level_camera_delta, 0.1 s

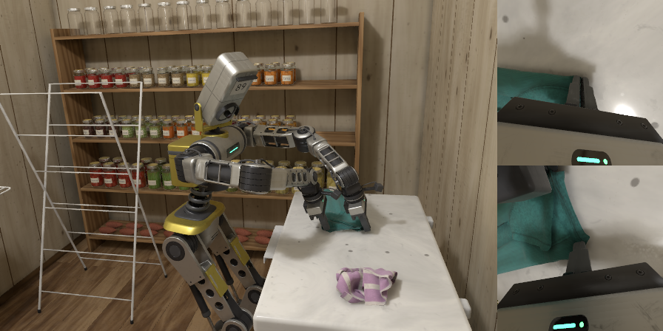R 245 668 1379, 35 93 12, -27 22 -94, 0. L 383 667 1360, 37 92 8, -27 19 -94, 4. Base. Camera 1535, -1 30 95, 100 4 0

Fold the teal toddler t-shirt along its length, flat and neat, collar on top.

R495486499501499501521 L500503500500500500502 B500500500
